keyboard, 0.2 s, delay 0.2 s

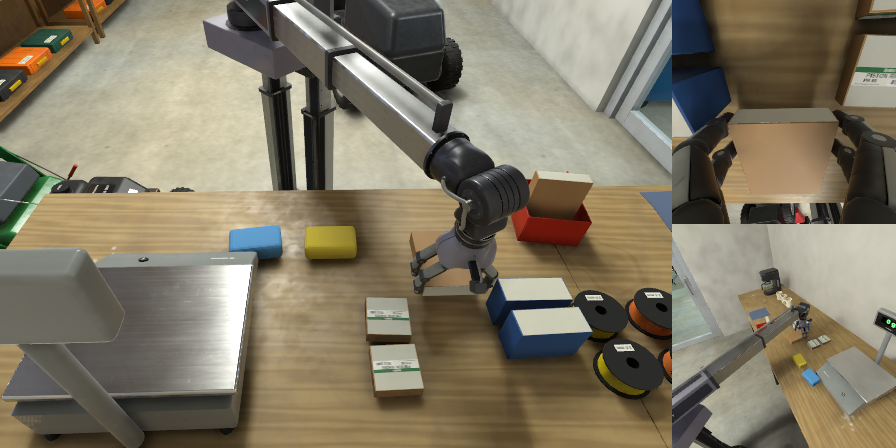R 221 609 470, 0 98 17, -100 1 -4, 106, tips 18 -62 148, 18 60 147, -18 60 147, -18 -61 147. Camera 670, 1 71 71, 100 -1 0

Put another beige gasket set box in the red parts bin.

> d1 r5 w17 i1 q9 l9 x15
